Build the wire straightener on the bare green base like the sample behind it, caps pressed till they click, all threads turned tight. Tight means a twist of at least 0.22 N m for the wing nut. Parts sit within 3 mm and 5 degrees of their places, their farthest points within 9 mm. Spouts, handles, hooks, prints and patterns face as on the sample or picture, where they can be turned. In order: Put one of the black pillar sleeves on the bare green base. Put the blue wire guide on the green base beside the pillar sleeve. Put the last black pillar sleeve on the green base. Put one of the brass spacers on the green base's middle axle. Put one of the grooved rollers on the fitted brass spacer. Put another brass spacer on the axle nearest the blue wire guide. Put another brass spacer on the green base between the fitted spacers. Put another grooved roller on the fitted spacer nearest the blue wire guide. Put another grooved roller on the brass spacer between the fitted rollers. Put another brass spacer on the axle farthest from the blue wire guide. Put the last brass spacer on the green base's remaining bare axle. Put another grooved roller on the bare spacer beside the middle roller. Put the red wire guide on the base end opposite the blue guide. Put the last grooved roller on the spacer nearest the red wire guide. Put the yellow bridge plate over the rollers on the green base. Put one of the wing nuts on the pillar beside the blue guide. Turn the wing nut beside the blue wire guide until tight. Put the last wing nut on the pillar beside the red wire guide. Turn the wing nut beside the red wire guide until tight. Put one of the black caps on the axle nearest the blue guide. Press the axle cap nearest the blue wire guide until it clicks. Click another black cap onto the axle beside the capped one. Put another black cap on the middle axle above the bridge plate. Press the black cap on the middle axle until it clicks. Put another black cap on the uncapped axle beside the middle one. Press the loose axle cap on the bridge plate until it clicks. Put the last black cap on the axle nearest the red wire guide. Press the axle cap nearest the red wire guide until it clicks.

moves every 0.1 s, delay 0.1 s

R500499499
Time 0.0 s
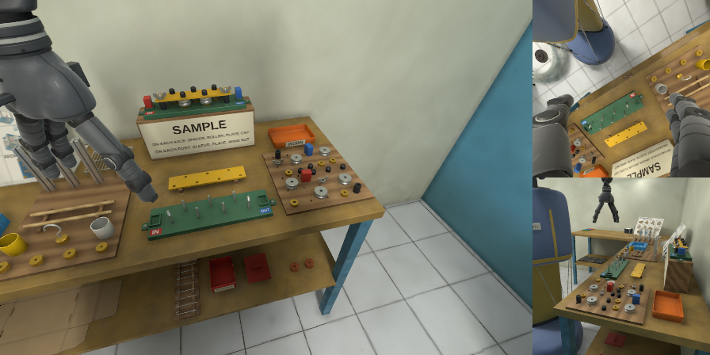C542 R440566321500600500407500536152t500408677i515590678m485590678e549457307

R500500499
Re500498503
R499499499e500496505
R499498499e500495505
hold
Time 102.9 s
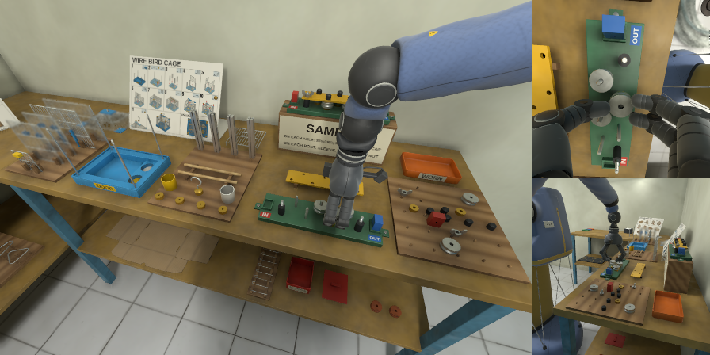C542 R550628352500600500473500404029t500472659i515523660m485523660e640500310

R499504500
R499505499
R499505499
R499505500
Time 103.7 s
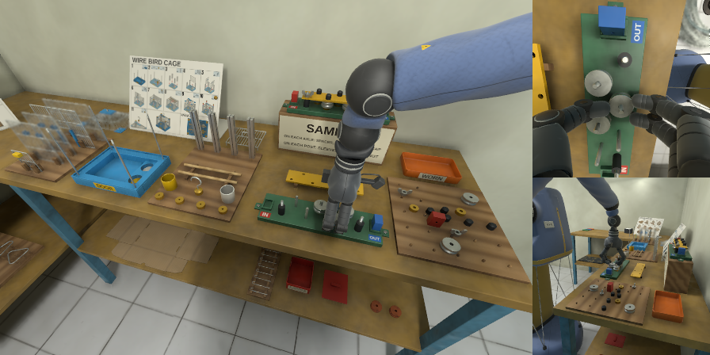C542 R550632352500600500473500404029t500472659i515524660m485523660e640502312

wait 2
Rt500510495i500492497m500492497
Rt500503498i500497499m500497499
R499500500t500499500i500501500m500501500
R499498500t500498500i500502500m500502500
R501489500500502500500t500496500i500504500m500504500
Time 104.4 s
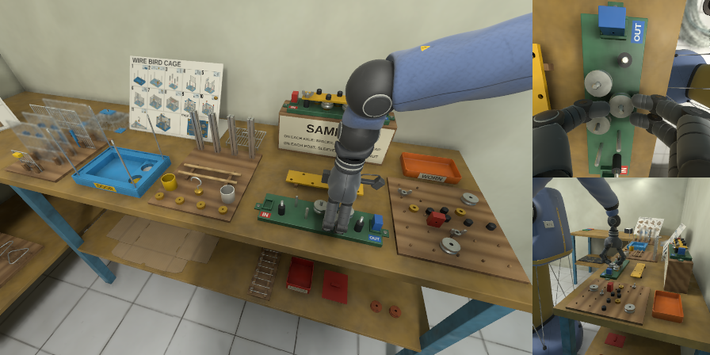C542 R550632352500600500472500404031t500471659i515525660m485524660e640502312

R505479500500506500500t500497500m500504500
R520476501500517500500t500499500
R535480503500528500500t500501500e527496473
R545487504500533500500i500501500e533501469
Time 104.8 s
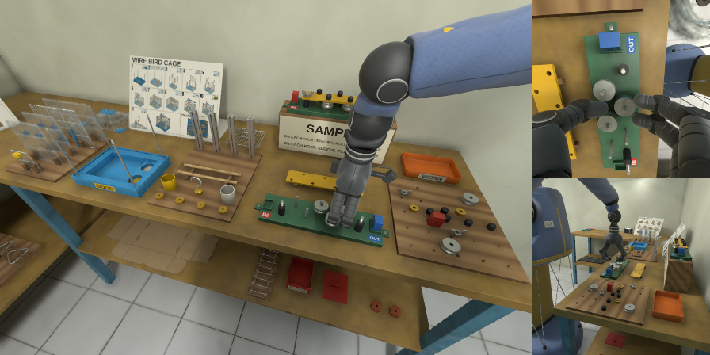C542 R559624353500600500451500413036t500469658i515527660m485528661e647499304

R549493505499535500500t500501500e533507470
R550497505499536500500e532511472
R550498506500536499500e530511473
R550499505500536499500e528512473
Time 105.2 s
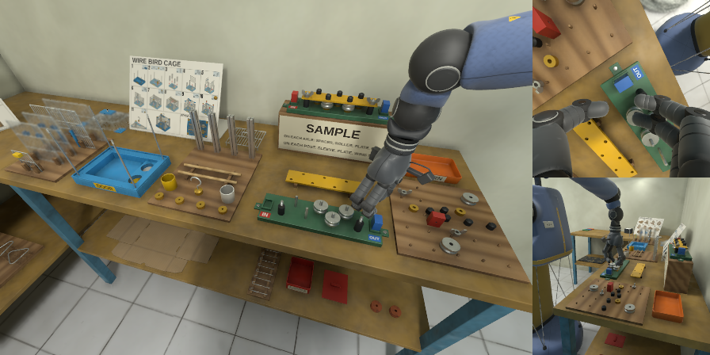C542 R580623356499600500414499450035t500470658i515528660m485528661e660502291

R550499505500535499500e526513473
R550498505500535499500e523512474
R550499505500535499500e517502474
R549499505500536499500e513495475
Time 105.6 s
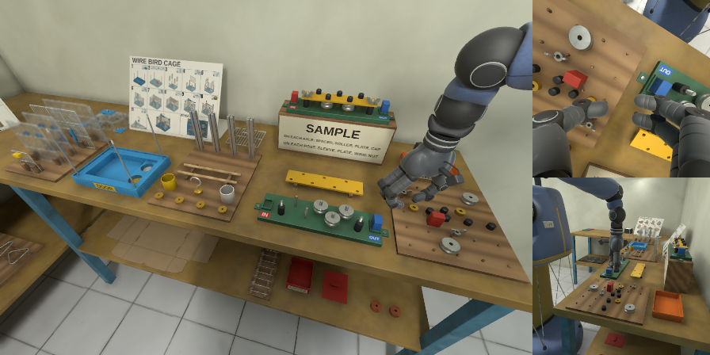C542 R605623358499600500400499507035t500470658i515528660m485528661e670505279

R549498505500536499500e513499477
R550498504500535499500e516508478
R551499505500535499500e516513480
R550501505500536499500e515514483
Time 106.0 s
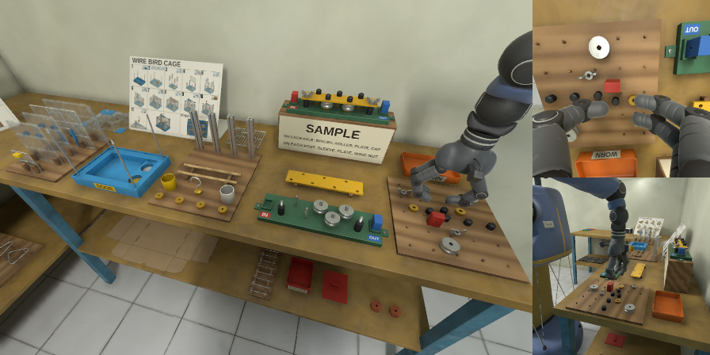C542 R624623360499600500414499551035t500470658i515528660m485528661e676507270

R548505505500535499500e513515486
R542512504500532499500e511517491
R534518503500528499500e510519494
R519519502500517499500e507517499
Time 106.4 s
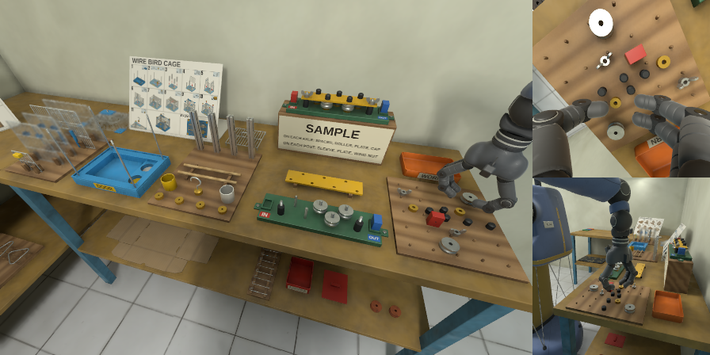C542 R643628362499600499447500585035t500470658i515528660m485528661e681513265

R506518501e504513502
R499511500e502508502
R498504499e501504501
hold
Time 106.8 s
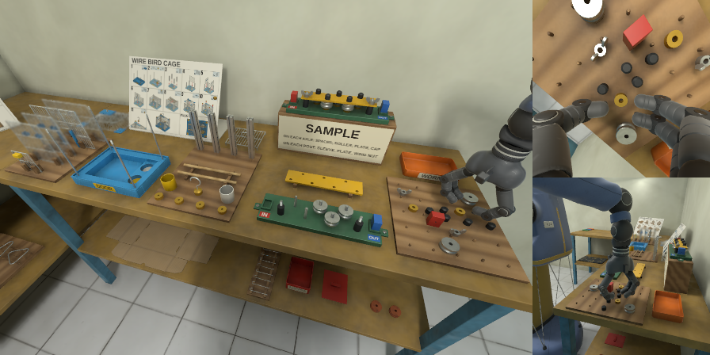C542 R645634362500600499452500588035t500470658i515528660m485528661e682516265

hold
R499499500
hold
Rt500504500i500496500m500495500
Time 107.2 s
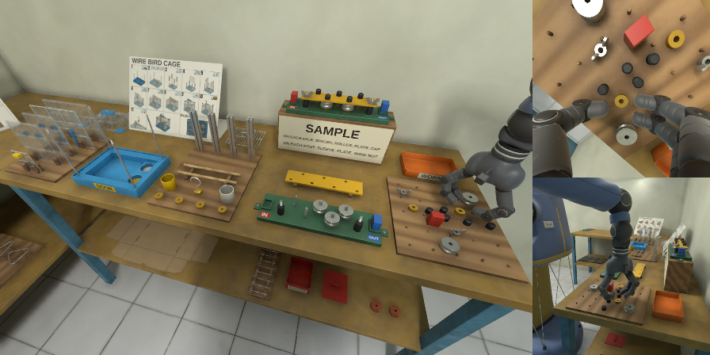C542 R645634362500600499452500587035t500470658i515528660m485528661e682516266

R498501499t500505500i500495500
R498505498i500495500m500494500
R499507498t500503500i500496500
R499507499t500502500
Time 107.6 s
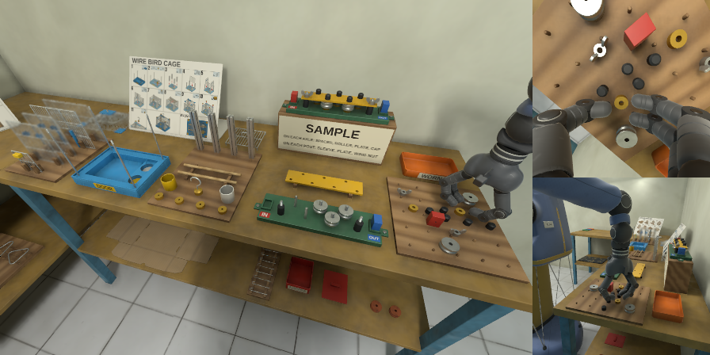C542 R645637362500600499451500587024t500475659i515522660m485522660e682517266

R498506499t500502499i500497499m500497499
R498505500t500501500i500499500m500500499
R499502500501500500500m500501500
R499500500m500501500
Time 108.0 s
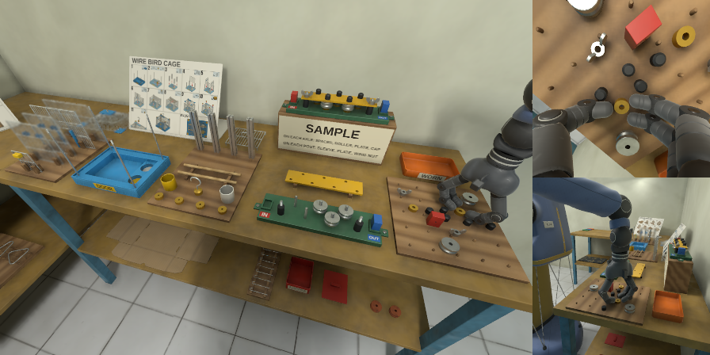C542 R645639362500600500451500587022t500476658i515521660m485521660e683519266

hold
hold
Rt500505500i500495500m500495500
hold
Rt500505500i500495500m500495500
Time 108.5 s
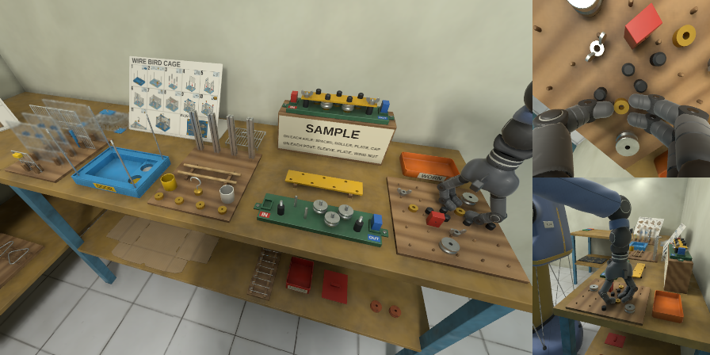C542 R645639362500600500451500587016t500480659i515518660m485518660e683519266

Rt500504500i500495500m500495500
Rt500498500i500495500m500495500
Ri500495500m500495500
Ri500494499m500494499
R499499499i500494499m500494499
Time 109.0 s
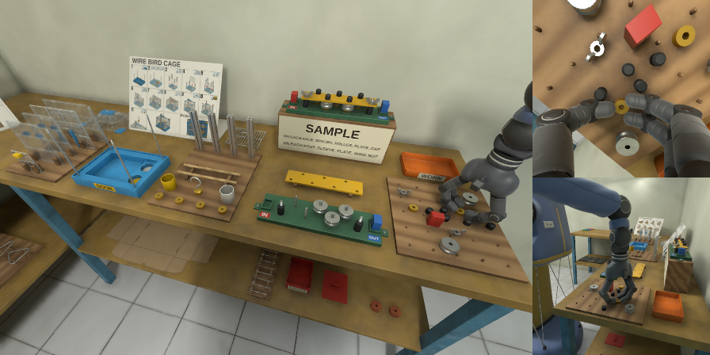C542 R645639362500600500451500587013t500479659i515514661m485514661e683519266

Ri500494499m500494499
Rt500503499i500499499m500499499
Rt500506498i500497498m500497498
hold
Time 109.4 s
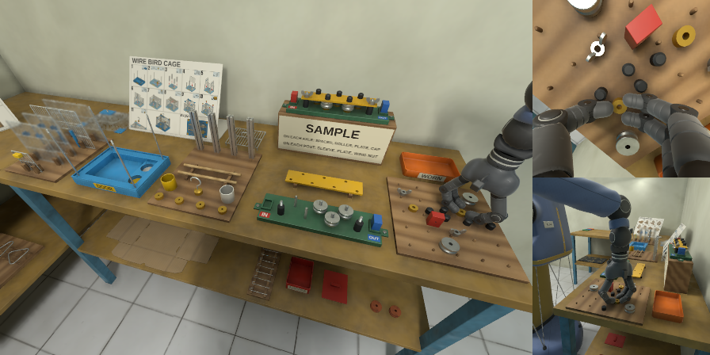C542 R645639362500600500451500587012t500478659i515512661m485512661e683519266

R499493500m500497498
R498483499
R494470500500495500500e496485497
R488457500500486499500e492476499
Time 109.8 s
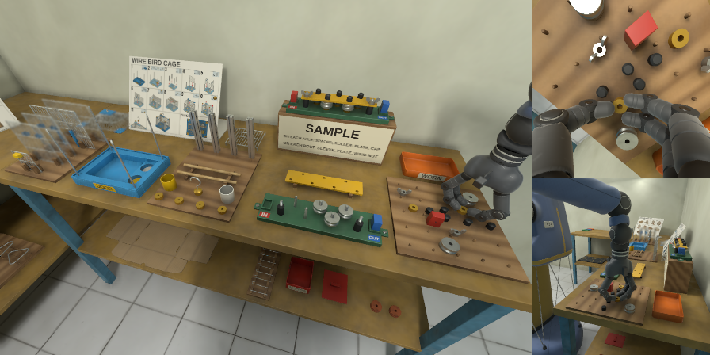C542 R644633362499600500449499586011t500478659i515513661m485512661e682516264

R475455500500477499500t500506497i500495497m500496498e488474504
R458461501500470500500e485475511
R446473503499466500500e481479520
R440485504499465500500t500507496i500494496m500495497e479483527
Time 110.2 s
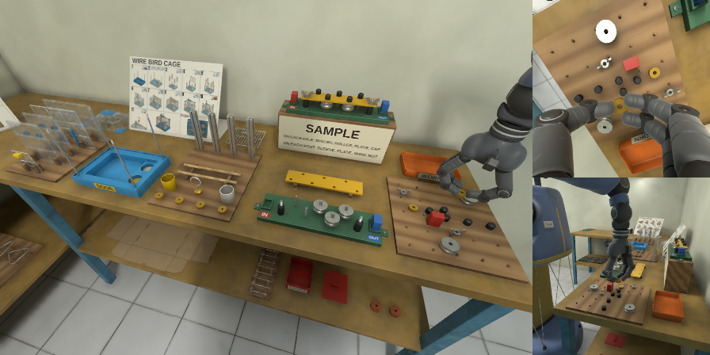C542 R628617363500600501419500558011t500478659i515513661m485512661e676504269

R437496503499465500500e478488530
R436498502500465500500t500508496i500493496m500494497e477490531
R436499502500465501500e475491531
R436498503500465501500t500509495m500494496e473490532
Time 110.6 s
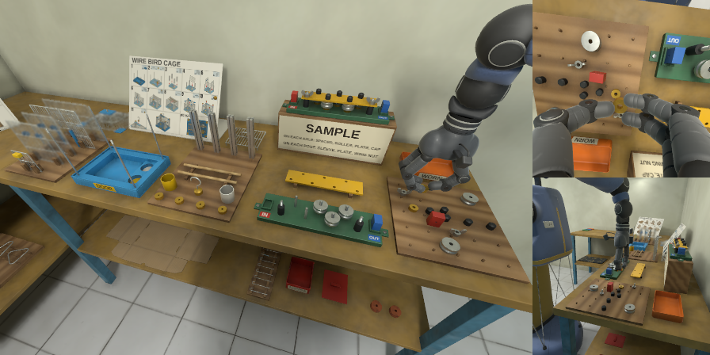C542 R599616364500600500400500504011t500479659i515513661m485512660e665498282

R436499503500465501500e471491533
R436498503500465501500e469492533
R437499502500465501500e466492532
R437499502500465501500e464492532
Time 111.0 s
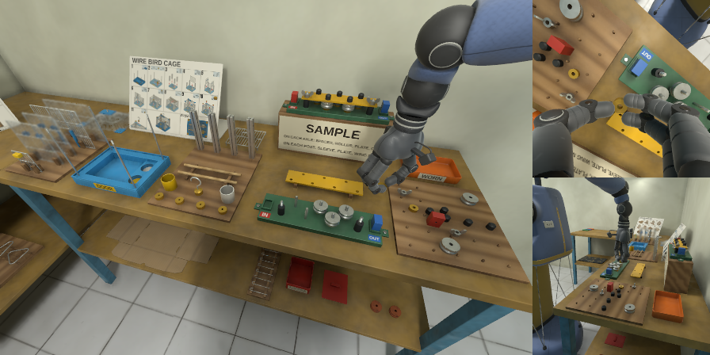C542 R575616366500600500409500459011t500479659i515513661m485512660e650493296

R436499503500465501500e461493532
R436499503500465501500e459493531
R437500503500465500500e457494530
R437500503501465501500e456495528
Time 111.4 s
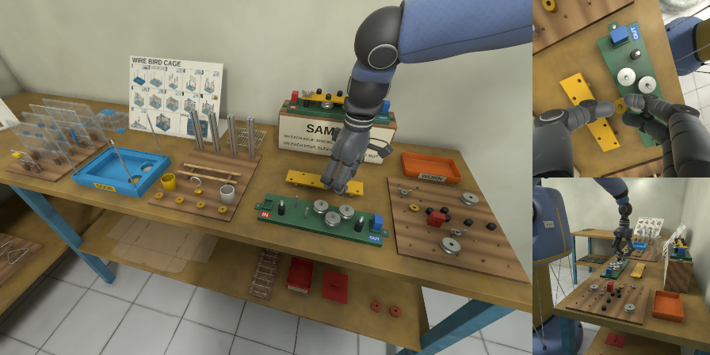C542 R549616367501600499442500419011t500479659i515513661m485512660e631489310

R442505502501468501500e458498526
R451510502500472501500e463502523
R465514501500480501500
R483517500500490501500
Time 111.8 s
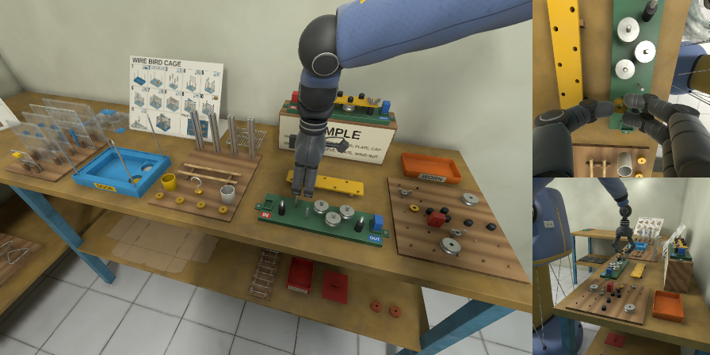C542 R528620368501600499479499402011t500479659i515513661m485512660e615488320

R496514499
R500508500
R500502499501501500500
hold
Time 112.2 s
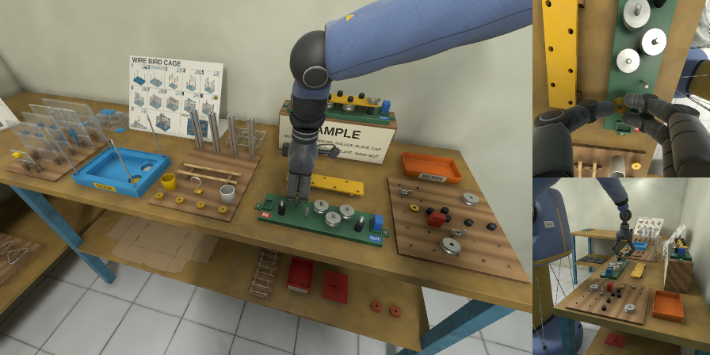C542 R527625368500600500481500402011t500479659i515513661m485512660e614491322

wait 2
R499499500
R499500499
R498502498
R498503497
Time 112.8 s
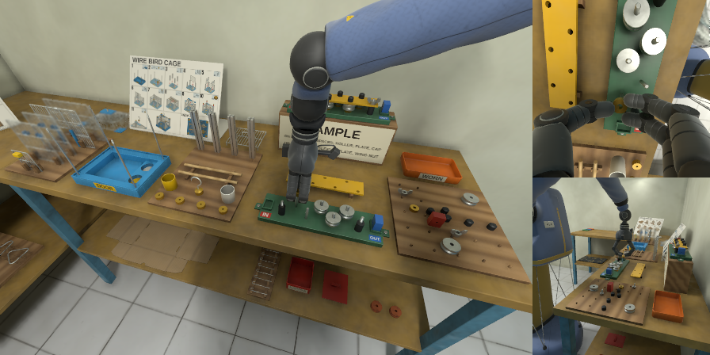C542 R527625368500600500481500402011t500479659i515513661m485512660e614491322

R498504498
R499504499
R499504500
R499504499
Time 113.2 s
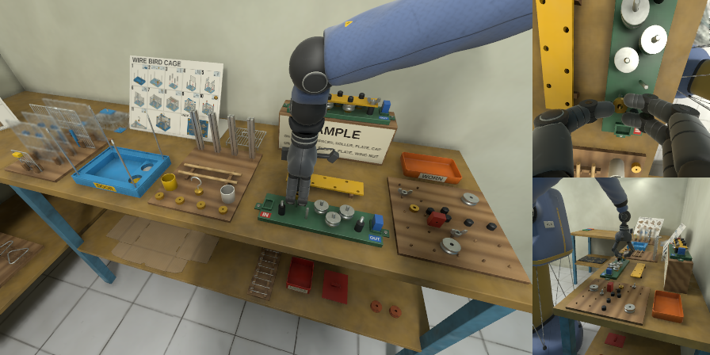C542 R527627368500600500481500402011t500479659i515513661m485512660e614493323

R499504499
R499504499
R499504500
R499505500
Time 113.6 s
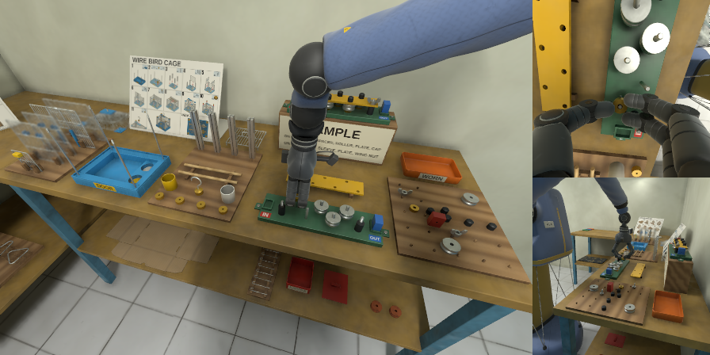C542 R527629368500600500481500402011t500479659i515513661m485512660e614494324

R499505500
R499505500
R499504499
R499504499
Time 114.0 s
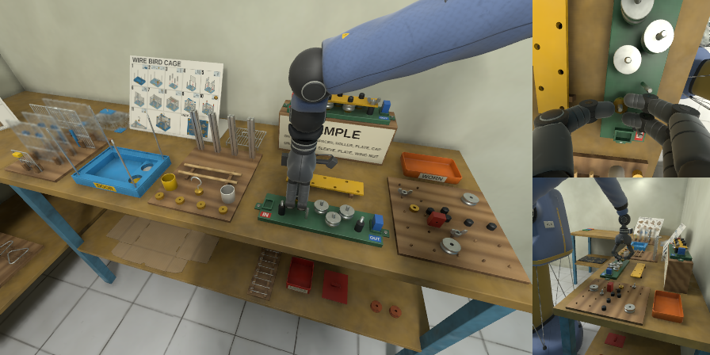C542 R527632368500600500481500402011t500479659i515513661m485512660e614496325

R499504500
R499505500
R499504499
R499504499
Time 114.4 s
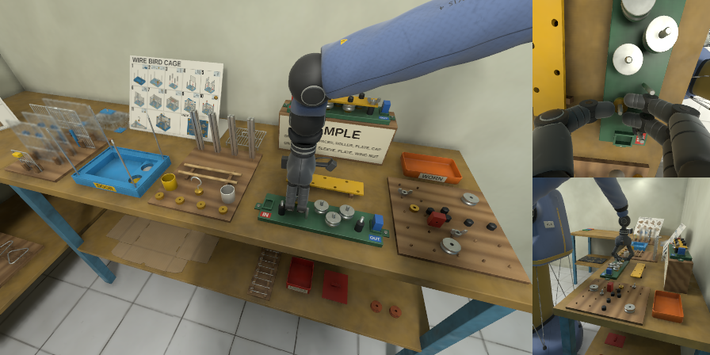C542 R527634368500600500481500402011t500479659i515513661m485512660e614497326

R499504499
R499505500
R499505499e499503502
R499505499
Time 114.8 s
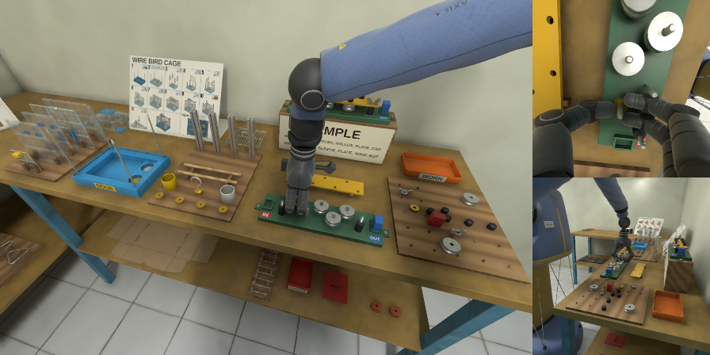C542 R527636368500600500481500402011t500479659i515513661m485512660e614499326

R499504499
R499504499
hold
hold
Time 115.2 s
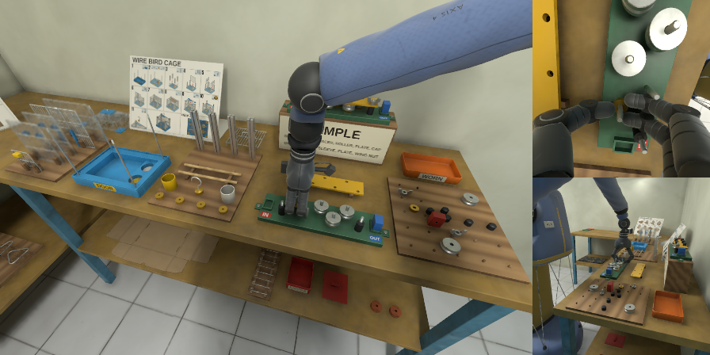C542 R527637368500600500481500402011t500479658i515514661m485511659e613499327

R499499499
hold
Ri500490495m500495498
hold
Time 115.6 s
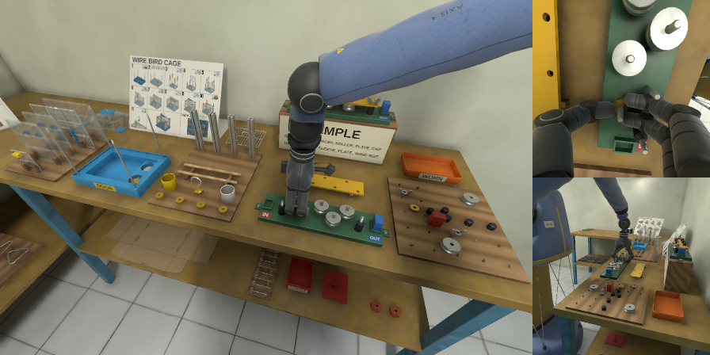C542 R527637368500600500481500402011t500479658i515514661m485511659e613499327

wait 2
Rt500505498i500494497m500497499
R499499499t500501500i500499500m500499500
R499498499t500499500i500501500m500501500
R499496499t500497500i500503500m500503500
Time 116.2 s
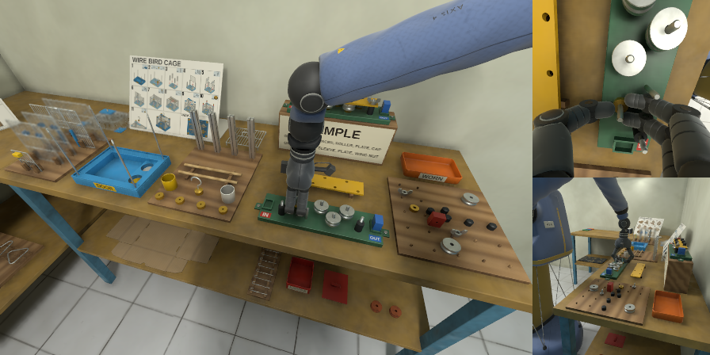C542 R527637368500600500481500402011t500479659i515514662m485511660e613499327

R499488499t500496500i500504500m500505500
R500477500t500495500i500509500m500509500
R506466500500503500500t500499500i500506499m500508500
R515462499500508500500t500501500m500506500
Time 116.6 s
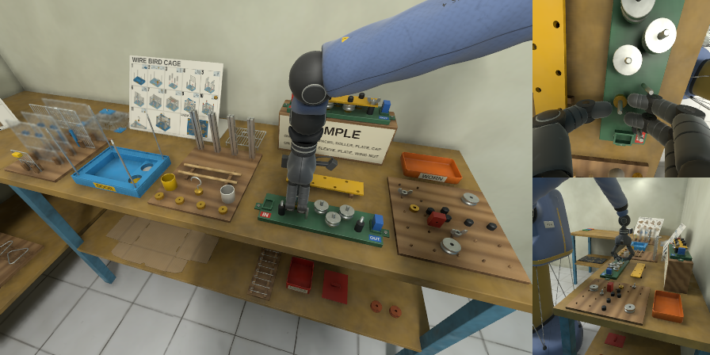C542 R528628368500600500480500402023t500474659i515521661m485518660e615494323

R534474499500512500500t500502500e529488477
R551489499499515500500i500500499e539497475
R560498499499517500500t500501500e545504474
R561499499500517499500e544507473
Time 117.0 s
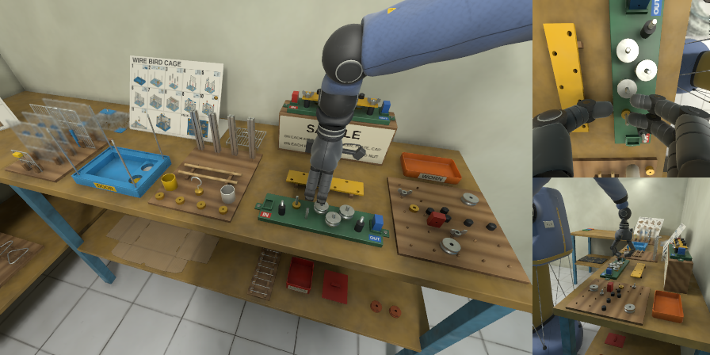C542 R548622367499600500459499409023t500476659i515522660m485521660e631491312

R559499498500517499500e541507472
R558499498500517499500e539507471
R559498498500517499500e538507470
R560498498500516499500e536508469
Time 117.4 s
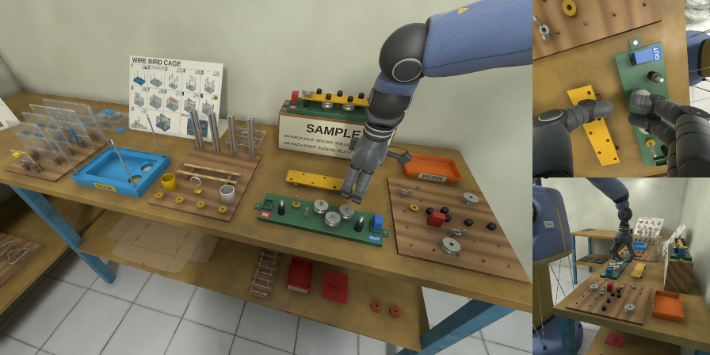C542 R574622367499600500438500422022t500477659i515522660m485521660e648494299

R560499499500516499500e533508469
R560499499500517499500e531509470
R559499498500517499500e529510471
R556501498500516499500e526510473
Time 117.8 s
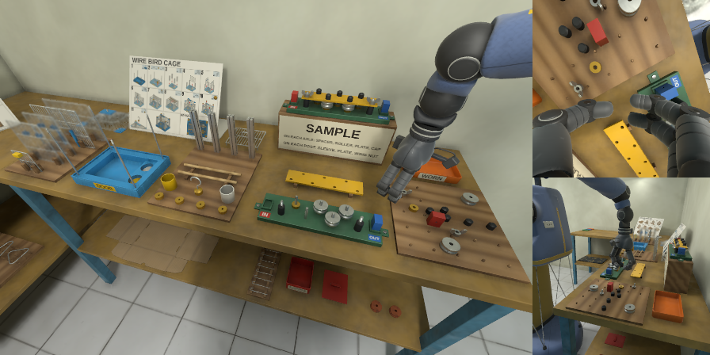C542 R603622366499600500419500442022t500477659i515522660m485521660e662497285

R542511499500513499500e519514484
R527521499500509499500e513517494
R512524500500505499500
R502519500
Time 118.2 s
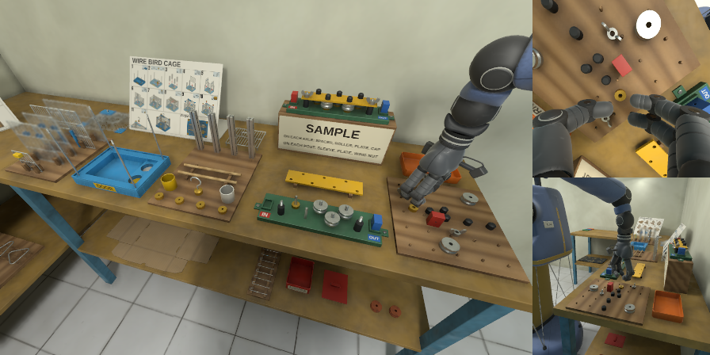C542 R613630366499600500413499451022t500477659i515522660m485521660e668503281

R498510499
R498504499
hold
hold
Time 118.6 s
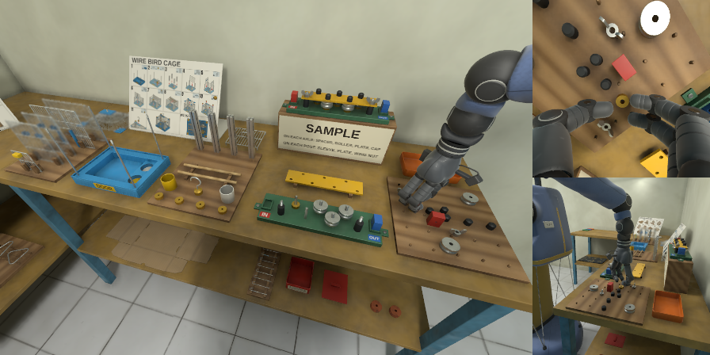C542 R613633366500600500413500452022t500477659i515522660m485521660e668505282

hold
R498505499
R498510499
R498513499
R499511499
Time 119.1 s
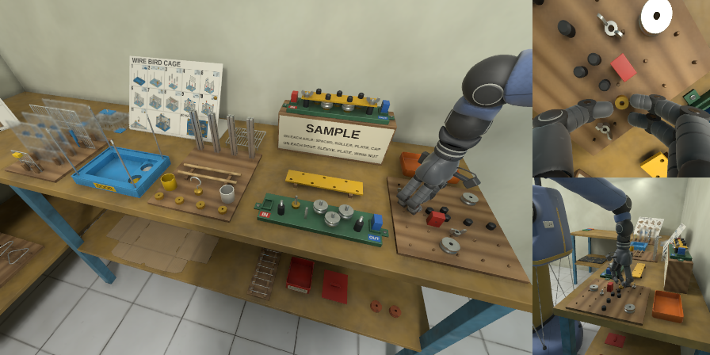C542 R613637366500600500413500452022t500477659i515522660m485521660e669507283

R499507499
hold
hold
hold
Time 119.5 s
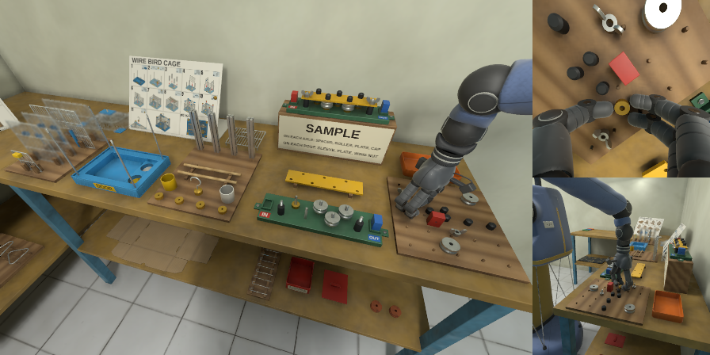C542 R613639366500600500413500451022t500477659i515522660m485521660e669508284

hold
Rt500504500i500496500m500496500
Rt500505500i500495500m500495500
Ri500495500m500495500
Rt500504500i500495500m500495500
Rt500498500i500495500m500495500
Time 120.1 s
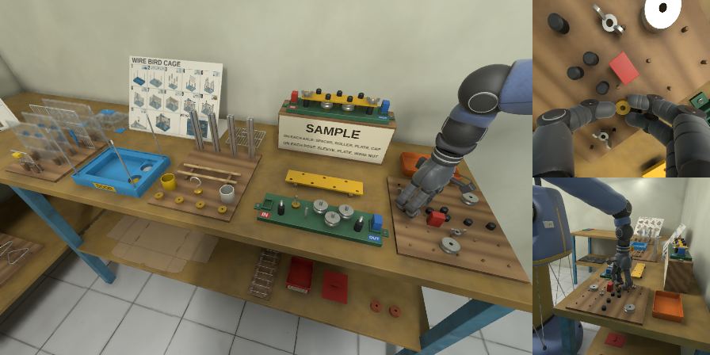C542 R613639366500600500413500451013t500481659i515517660m485517660e669508284

Ri500495500m500499500
Ri500494499m500500499
Ri500494500
Ri500494500
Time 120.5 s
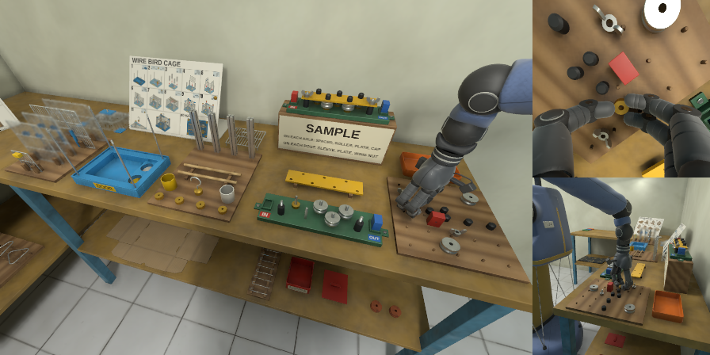C542 R613639366500600500413500451013t500479659i515512660m485515660e669508284

Rt500503499i500500499m500498499
R498497499t500504498i500500498m500497499
R498488499e498493498
R497475499500499500500t500504499i500498499m500496499
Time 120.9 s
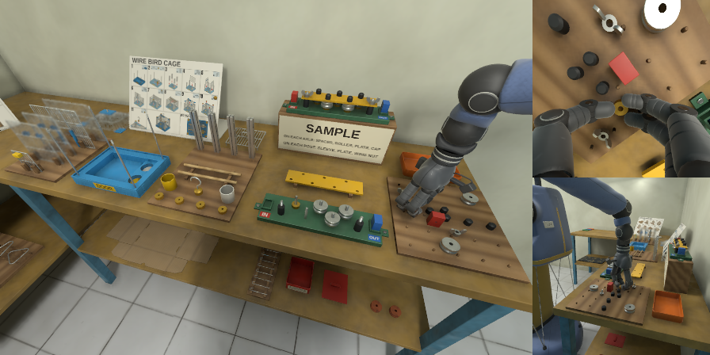C542 R613637365500600500413500452010t500480658i515511659m485516660e669507283

R491461499500495500500t500504499m500495498
R482454498500490500500t500505498i500497499m500494497
R465458496500485499500t500505498m500493497e482473504
R450468495499483499500t500506497i500498499e477475513
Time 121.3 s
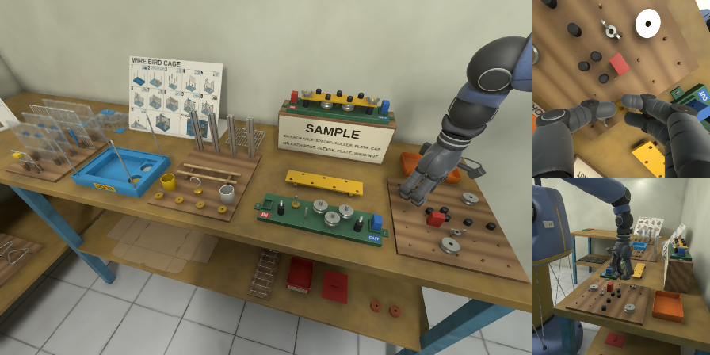C542 R605621365500600501420500440009t500481658i515509659m485516661e664497281

R440482494499482500500t500507497m500492496e474483522
R436492493499482500500i500498500m500491496e473489526
R435498492500482500500t500507497m500490495e471492528
R435499492500481501500t500507496i500498500m500489494e470494529
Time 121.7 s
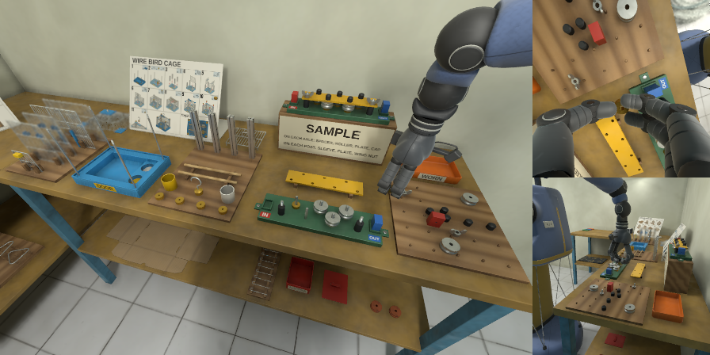C542 R583616363501600500436501423007t500482659i515507658m485516661e652490292

R435499492500481501500t500508496i500498500m500488494e468495530
R435499492500482501500e465495530
R435501492499482501500t500507496i500500501e462497530
R437502493499482501500t500508496m500487493e461499530
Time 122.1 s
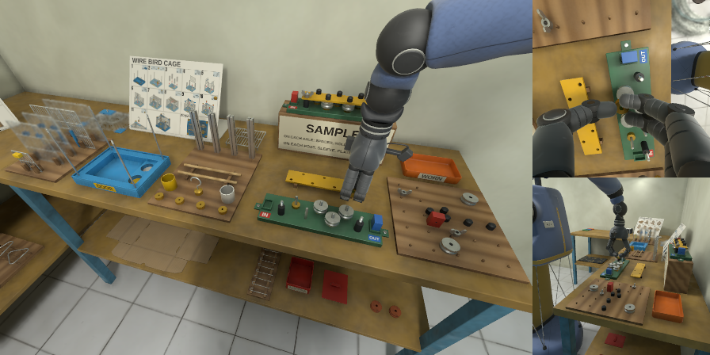C542 R555616360501600500459501409006t500482659i515506658m485516662e635486305

R444507493500484501500e465503528
R455512495500487501500t500508495e471506524
R473516496500492501500
R489516498
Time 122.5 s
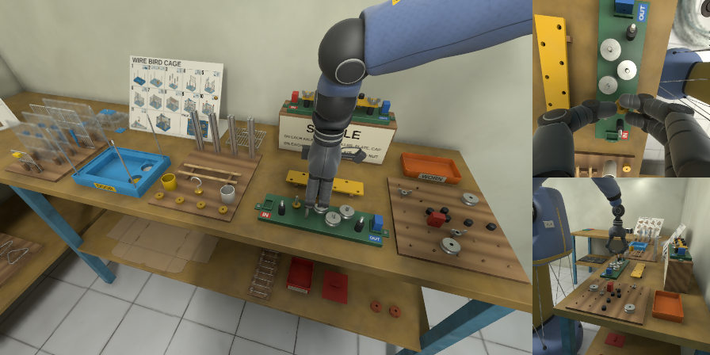C542 R534620357501600499480500402006t500482659i515506659m485516662e622487315

R498511499
R500505500t500506496i500503502m500489493
R499501500
Rm500488493
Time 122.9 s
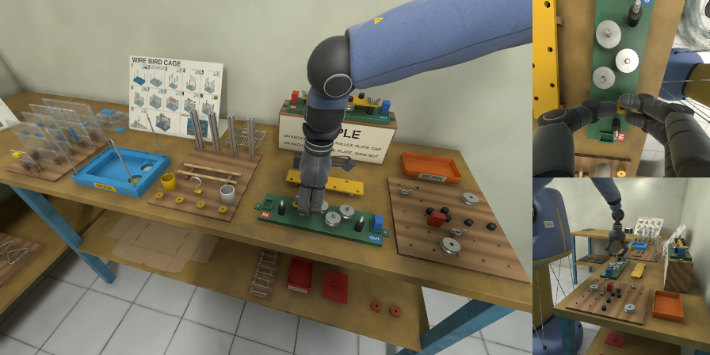C542 R533625357500600500481500402006t500482659i515506659m485516662e622490317

hold
hold
hold
R500500500
R500502500
